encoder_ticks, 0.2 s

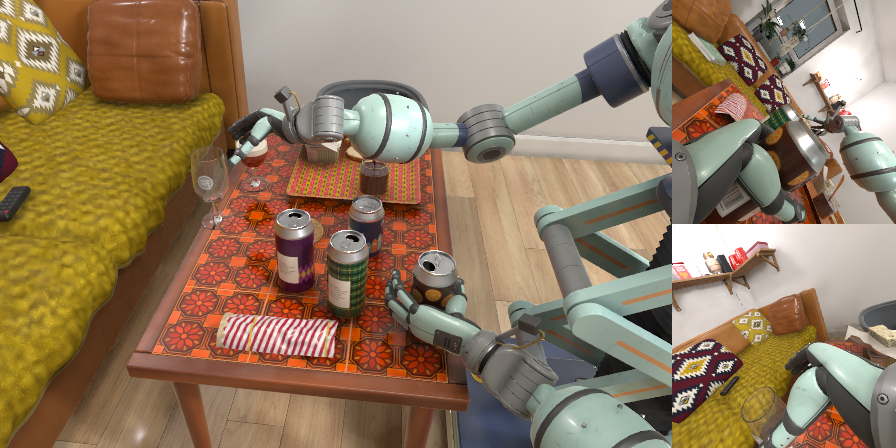R joints 47 10 -30 69 -22 -67 123, 796 -215 175, 81 20 -55, 25 -97 1, 96, tips 15 -12 123, 20 106 124, 4 106 125, -12 107 121. L joints 19 46 -68 111 86 22 40, 427 21 85, 14 -99 0, -99 -14 0, 77, tips 15 -1 124, 21 -93 125, 4 -93 125, -12 -94 122. Torso joints 109. Camera 508 632 641, 8 -80 -60, -99 -11 1
2585,2161,1705,2838,1798,1289,3451,96,15,-12,123,20,106,124,4,106,125,-12,107,121,2264,2570,1271,3308,3028,2303,2508,77,15,-1,124,21,-93,125,4,-93,125,-12,-94,122,109

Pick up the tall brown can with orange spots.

2602,2131,1697,2721,1755,1369,3507,96,15,-10,124,21,104,125,4,104,125,-12,105,121,2264,2570,1271,3308,3027,2303,2509,75,15,1,124,21,-89,125,4,-88,125,-12,-89,122,109
